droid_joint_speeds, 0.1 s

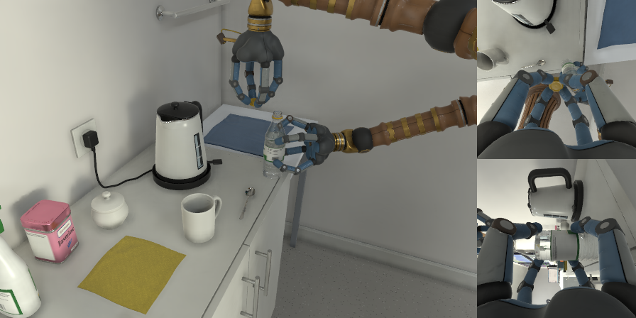R joints 5 68 -109 49 36 39 -94, 823 289 102, 21 98 0, -69 15 -71, 81, tips 0 -51 178, 52 -1 178, -2 49 178, -50 0 178. L joints -24 92 83 71 -89 -96 126, 825 367 265, 1 0 -100, 99 -12 1, 24, tips 0 21 178, 22 0 178, 0 -23 179, -22 0 178. Torso joints 306. Camera 0 777 619, 79 -35 -51, -39 -92 3

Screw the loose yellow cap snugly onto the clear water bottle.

[0.01, 0.01, 0.00, 0.03, 0.00, -0.02, 0.00, 0.66, 0.000, 0.000, 0.000, 0.000, 0.000, 0.000, 0.000, 0.000, 0.000, 0.001, -0.012, -0.010, -0.35, 0.04, 0.08, 0.15, -0.10, 0.10, 0.73, 0.95, 0.000, 0.000, 0.000, 0.000, 0.000, 0.000, 0.000, 0.000, 0.000, 0.000, 0.000, 0.000, -0.008]
